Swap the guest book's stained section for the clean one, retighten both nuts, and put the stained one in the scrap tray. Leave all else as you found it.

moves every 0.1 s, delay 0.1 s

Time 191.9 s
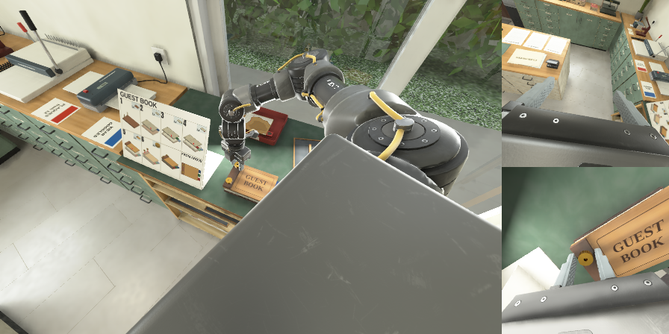C556 R486677370500600500581500441035e539578374 L338535192425556536544500590110e412510112 E454556

R500499500500442501500
R500500500500442500500
R500500500500442500500
R500500500500442500500e494490502
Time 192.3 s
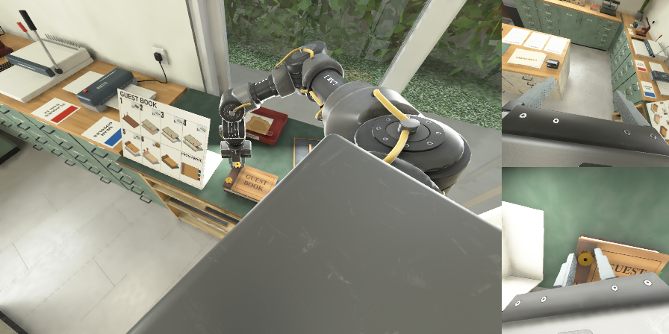C556 R486676369500600500599500513035e537574374 L338535192425556536544500590110e412510112 E454556

R500499500500442501500
R500500500500449500465
R500500500500485500500
R501500500500526500500
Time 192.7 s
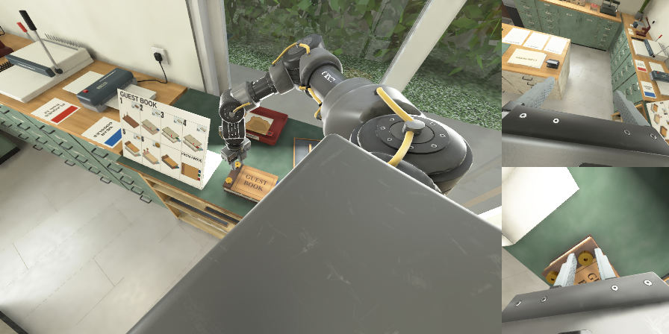C556 R486676369500600500568500574030e535571375 L338535192425556536544500590110e412510112 E454556

R500500500500553500500e505505499
R501500500500559500500
R500500500500560500500
R500500500500560500500
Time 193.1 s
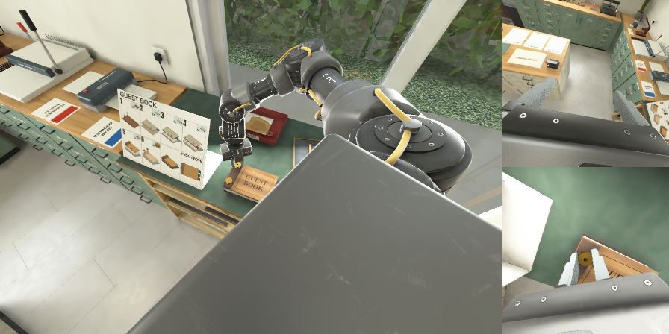C556 R486676369500600500598500519025e536573375 L338535192425556536544500590110e412510112 E454556

R500500500500560500500
R500500500500560500500
R500500500500560500500e503507498
R500500500500559500500
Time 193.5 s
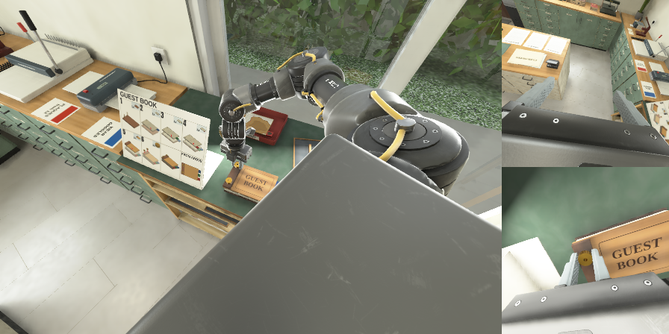C556 R486676369500600500582500443025e539577374 L338535192425556536544500590110e412510112 E454556

R500500500500559500500
R500500500500560500500
R499500500500560500500
R499500500500560500500e502506498
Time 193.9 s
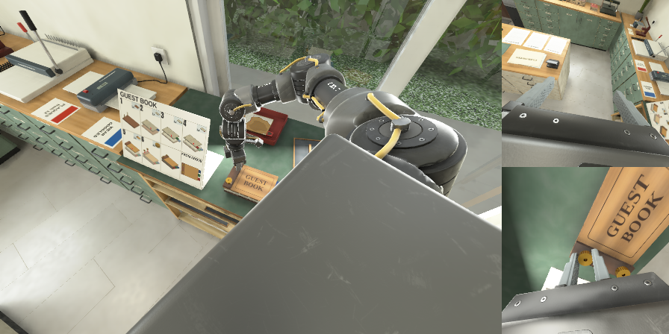C556 R486677369500600500519500402025e540580373 L338535192425556536544500590110e412510112 E454556

R499500500500560500500
R499500500500560500500
R499500501500559500500
R500500501500555500500
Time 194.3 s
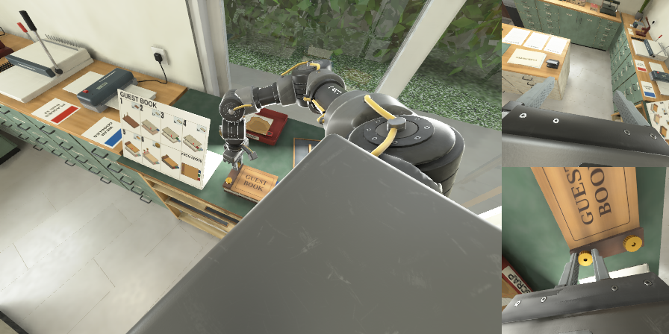C556 R486677369500600500443500418025e541583372 L338535192425556536544500590110e412510112 E454556

R500500501500537500500
R500500501500518500500
hold
hold
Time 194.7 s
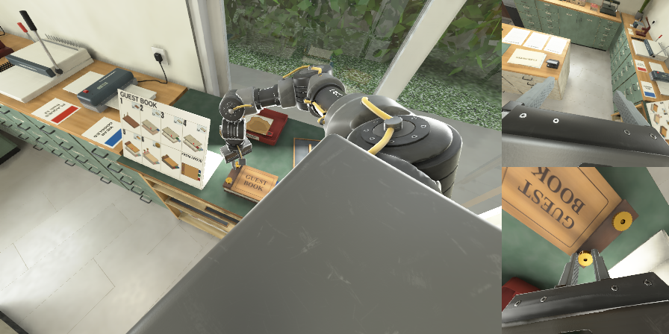C556 R486677369500600500414500449025e542585371 L338535192425556536544500590110e412510112 E454556

hold
R500500501500493500514
R500500501500485500510
R500500501500469500500e498492503
R500500500500454500500
